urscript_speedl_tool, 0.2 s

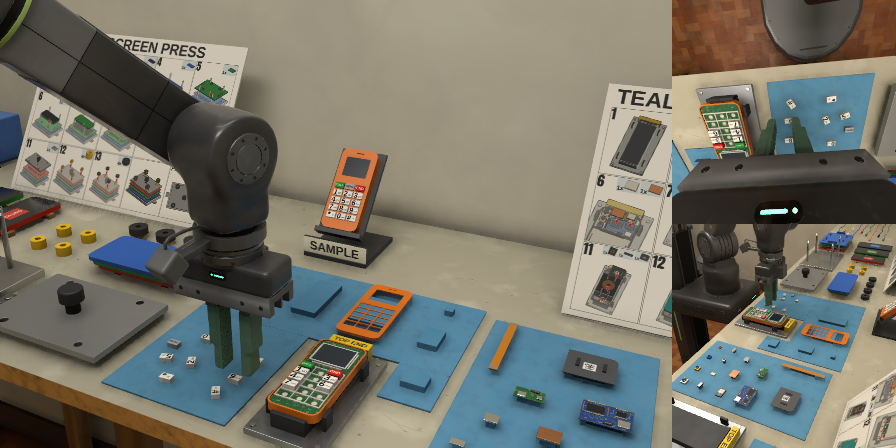R -98 418 610, 0 100 0, -90 0 43, 22. Camera 454, 0 40 92, 100 -1 0

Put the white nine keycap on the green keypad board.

speedl(in_tool([-0.006, 0.030, 0.023, 0.00, 0.00, 0.00]), a=5)
rq_move(205)
